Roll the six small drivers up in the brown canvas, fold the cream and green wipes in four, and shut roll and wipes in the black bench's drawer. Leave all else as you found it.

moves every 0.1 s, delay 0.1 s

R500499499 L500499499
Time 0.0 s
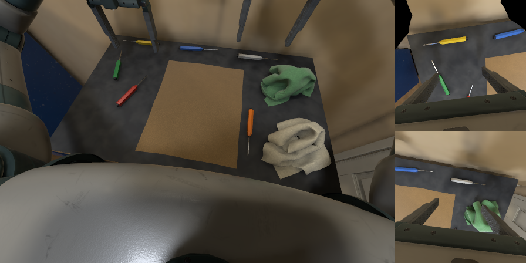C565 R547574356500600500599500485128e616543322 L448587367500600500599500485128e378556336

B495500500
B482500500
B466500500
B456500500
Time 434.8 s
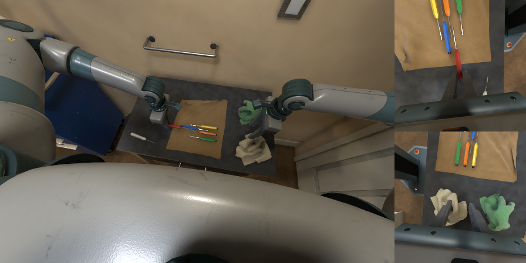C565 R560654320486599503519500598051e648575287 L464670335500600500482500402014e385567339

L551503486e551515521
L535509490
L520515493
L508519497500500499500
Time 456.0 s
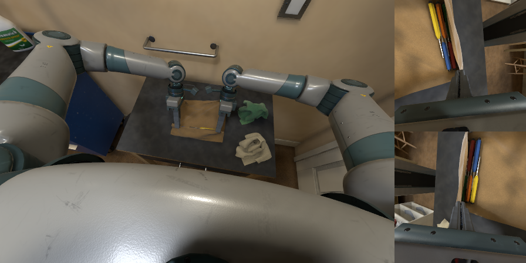C565 R525668328487588453516548586002e607593318 L475669333495588453484453413002e402577345

R503514515493500501500 L503511513493500501500
R503515514493500501500 L503513513493500502500
R502513511495500501500 L502512511494500502500
R502510508496500501500 L502509508496500501500
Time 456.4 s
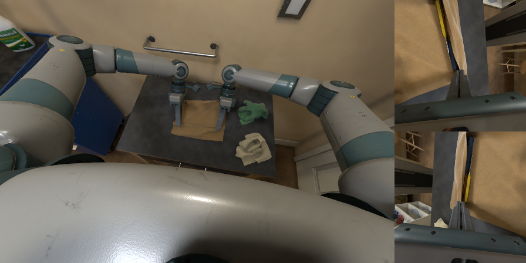C565 R526672332486583446515555582002e603595319 L476673337494584446484446418002e407580346

L501505504498500501500
R501502501
hold
L500499499500500500500
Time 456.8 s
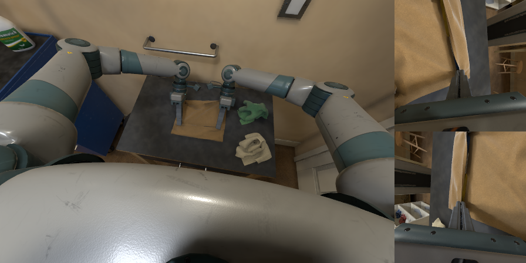C565 R526674334486582444515557581002e600597319 L476675339493582444485443419002e410582346

hold
hold
R501500501 L500500502
R501500503500500500514 L501500504500500500515
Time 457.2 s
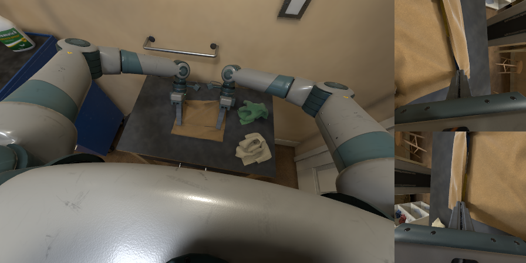C565 R526675334486582444515557581002e600597319 L476675339493582444485443419002e410582346

R501499503501500500507 L501500503501500500506
R500498501502500499500 L501499501502500500507
R500498500503500499500 L500498499503500500500
R500498499503500499507 L500497498503500499500
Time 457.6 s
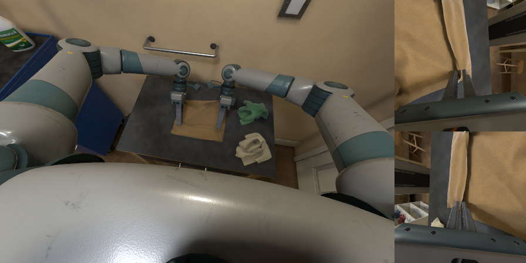C565 R527674335486583445515556581008e599596319 L476675340493583444485444418013e410582346

R501499499504500499500 L500498499504500499500
R500500500505500499500e503495501 L500500500505500499503
R501501500507500499500 L500502501507499499500
R500502501509499499503 L500502501509499498500
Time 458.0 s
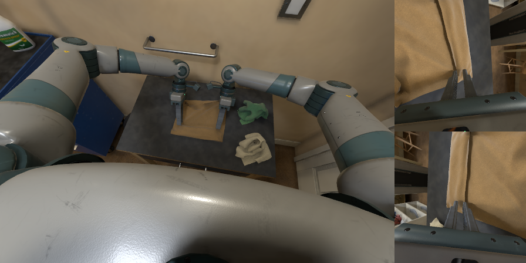C565 R527675335487585449516552584015e601596319 L476675340494586449484448416016e409581346

R501503501510499498500 L500502501510499498500e491493499
R500503501510499498500 L501502501510500498500
R501502502510500498500 L501502502510500498500
R501502502510500499500 L501502502510500498503
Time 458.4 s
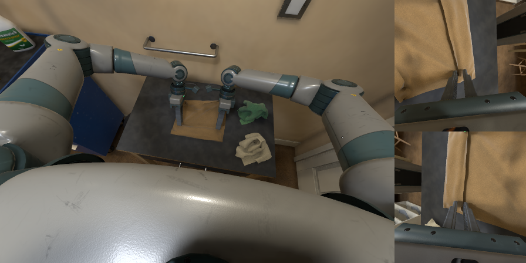C565 R527676336489591459516542589018e603594319 L476676341496591458484458410016e405579346

R501502503510500499500 L501502503510499498500
R501502504509499499503 L501502504509499498500
R501501505509499498500 L501501505509499499500
R501500506508500498500 L502501505508500499500
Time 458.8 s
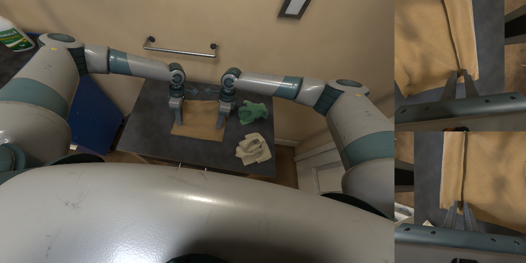C565 R527677337491595471516530594021e606593318 L476677343498595470484470406019e402578345

R501500506508500499500 L502500506508500499500
R502500507508500499500 L502500506508500498500
R502501507508500499500 L502500507508500498500
R502501507508500499500 L502501507507500498503
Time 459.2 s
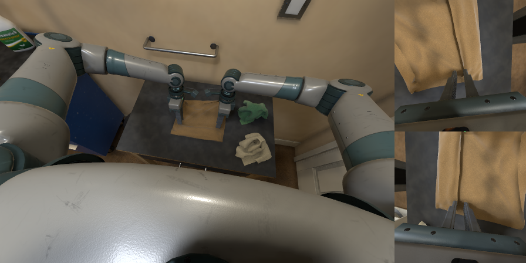C565 R528677340493598480517521596021e607592318 L477677345500598479484480403019e400577344

R502501507507500499500 L502501508507500499500
R502500507507500499500 L501501507507500499500
R501500506506500499500 L501500506506500499500
R501500504505500499500 L501500504505500499500
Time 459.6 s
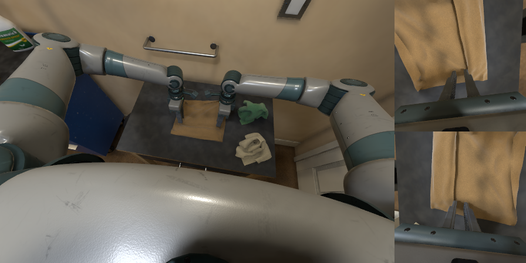C565 R528678343494599488517513598021e608592317 L478678348502599487483487402022e399577344

hold
hold
R500499500 L500499500
hold
hold
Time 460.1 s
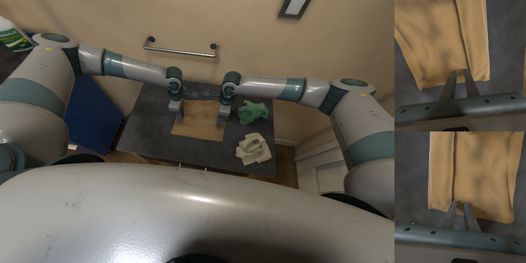C565 R528678343495599490517511598021e608592317 L478678349502599489483490402022e399577344

hold
R502495509502500500504 L502493510503500500503
R504491521504501499509e497490506 L504488523505501499508e505489505
R506486537507501499500e496485509 L507484541508501499500
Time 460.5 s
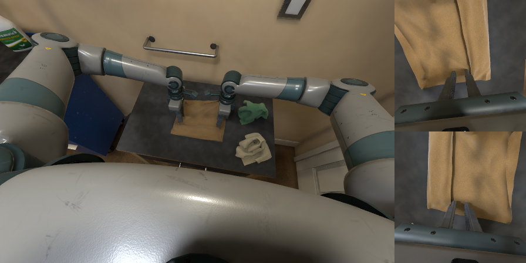C565 R529677346495600492517509598030e608591318 L478677352502600492483492402030e399576344

R508484548508501498500 L509484554508501499503
R509488555507501499500 L510490561507501499500
R510494557505501499500 L510498562
R510501558 L508509550
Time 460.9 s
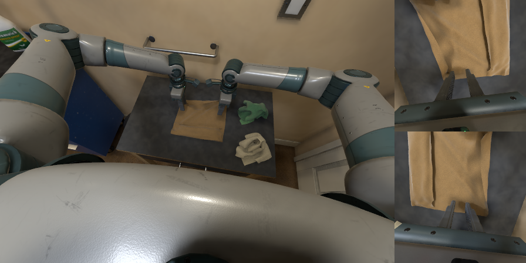C565 R531673364496600499518501598030e605586322 L481673371503600499482500402033e404573347

R509505555502500500503 L506516535
R507511542501500500500 L503517518
R504516525 L501513508
R502516511 L500508502
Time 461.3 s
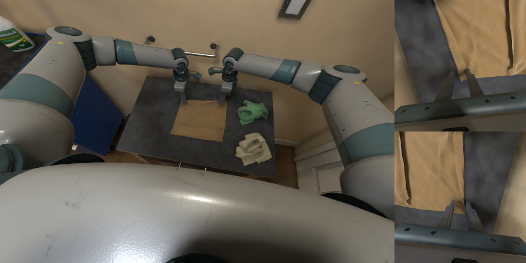C565 R534676379496600500518501598033e598587324 L483678380504600499482500402033e409576348

R501513503
R501508500
R500504499
hold
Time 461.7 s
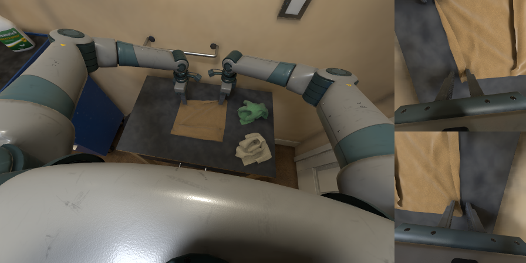C565 R534680380496600500518500598033e596589324 L483680381504600500482501402033e410577348

hold
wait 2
R500500499 L500500499
L500502499
hold
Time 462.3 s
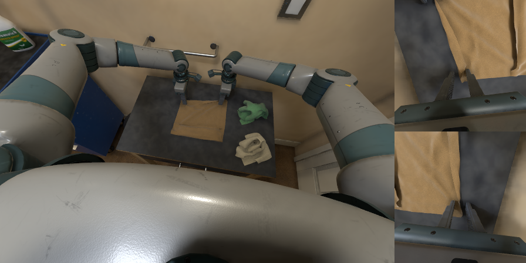C565 R534680380496600500518500598033e596589324 L483680381504600500482501402033e410577348

R500500499 L501502499
L501502499
R501500499 L501503499
R501500499
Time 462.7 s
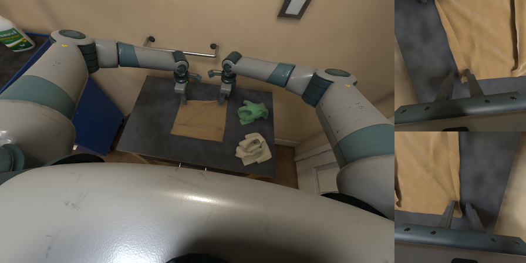C565 R534681381496600501518500598033e596589324 L483681381503600500482501402034e410578348

hold
R500501499
R500501499500500500496 L500502498500500500496
R500500498 L500501497
R500500497500500500494 L500501497500500500494
